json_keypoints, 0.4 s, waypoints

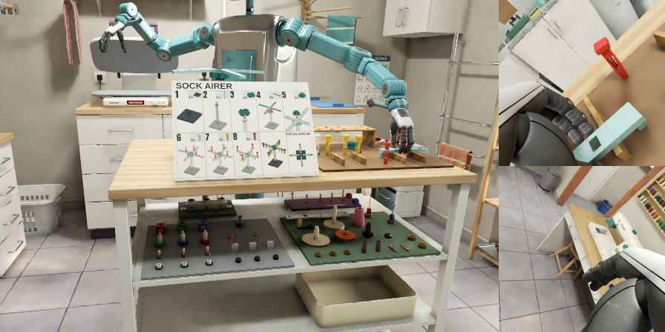R 389 -552 1240, 0 0 -100, 100 0 0, 96, tips 15 -12 123, 21 106 124, 4 106 125. L 214 786 924, 0 0 -100, -69 -73 0, 32, tips 15 -24 125, 24 -70 125, 6 -71 126. Base. Camera 1560 1115 1208, -78 -56 -27, -59 81 2
{"right": {"points": [389.2, -551.5, 1360.3, 331.1, -551.6, 1240.3, 447.1, -551.5, 1240.3], "thumb": [15.0, -12.0, 123.1], "index": [21.2, 105.6, 124.2], "middle": [4.0, 106.3, 125.3]}, "left": {"points": [213.3, 785.7, 1044.3, 196.2, 766.8, 924.2, 231.7, 804.6, 924.4], "thumb": [14.7, -23.6, 124.6], "index": [23.8, -70.1, 125.2], "middle": [6.1, -70.6, 125.5]}, "base": [0.0, 0.0, 0.000]}

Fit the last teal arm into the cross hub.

{"right": {"points": [389.1, -551.5, 1360.5, 331.1, -551.6, 1240.4, 447.1, -551.5, 1240.5]}, "left": {"points": [213.3, 785.7, 1043.9, 199.6, 770.6, 923.8, 228.1, 800.9, 924.0], "thumb": [14.7, -29.6, 124.6], "index": [23.8, -66.0, 125.2], "middle": [6.1, -64.9, 125.6]}}
